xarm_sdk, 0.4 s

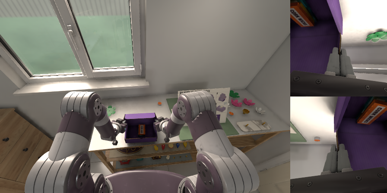R 468 -84 155, 70 23 -68, -39 92 -9, 6. L 454 157 158, 73 -12 -67, 25 96 10, 6. Base. Camera 22 1 825, 72 0 -69, 1 -100 0
right.set_servo_cartesian([468.0, -84.2, 154.9, -172.1, 46.8, -151.1])
right.set_gripper_position(55)
left.set_servo_cartesian([454.4, 156.8, 157.6, 171.3, 47.1, 158.8])
left.set_gripper_position(55)
base.move(0.0, 0.0, 0.0)

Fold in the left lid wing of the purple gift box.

right.set_servo_cartesian([461.1, -66.9, 146.4, -183.8, 52.2, -184.8])
right.set_gripper_position(0)
left.set_servo_cartesian([449.7, 135.8, 148.6, 184.0, 52.6, 192.7])
left.set_gripper_position(0)
